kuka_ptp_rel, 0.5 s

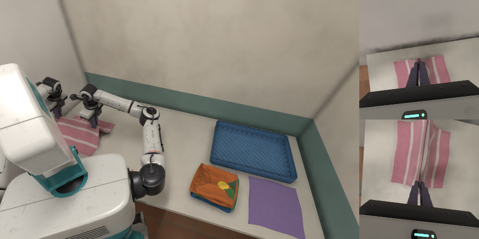R joints 92 14 -75 76 -97 94 5, 551 -12 127, 16 14 -98, 83 -56 6, 7. L joints 107 3 -120 34 -76 83 83, 686 188 127, 23 25 -94, 82 -57 5, 5. Torso joints 241. Base. Camera -267 -194 887, 67 -28 -69, -32 -94 7

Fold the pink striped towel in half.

R: PTP_REL {A1 4.32, A2 4.33, A3 1.58, A4 3.85, A5 1.30, A6 4.43, A7 -0.24}
R: GRIP(4.6)
L: PTP_REL {A1 3.69, A2 -1.44, A3 3.19, A4 -0.78, A5 2.04, A6 2.03, A7 0.20}
L: GRIP(3.2)
